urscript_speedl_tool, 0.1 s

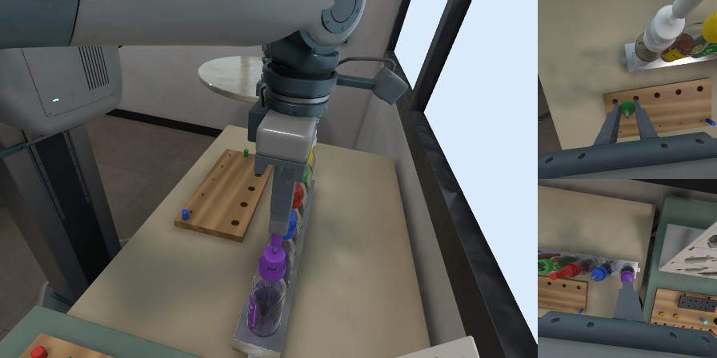R 40 276 282, 1 100 -1, -24 0 -97, 0. L 39 413 784, 0 100 0, -24 0 -97, 31. Base. Camera 559, 6 59 81, 100 -9 0

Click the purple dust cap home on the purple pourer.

speedl(in_tool([0.009, 0.000, -0.095, 0.00, 0.00, 0.00]), a=5) # right
rq_move(255) # right
speedl(in_tool([0.073, 0.196, -0.158, 0.00, 0.00, 0.00]), a=5) # left
rq_move(213) # left
set_base([0.000, 0.000, 0.00])
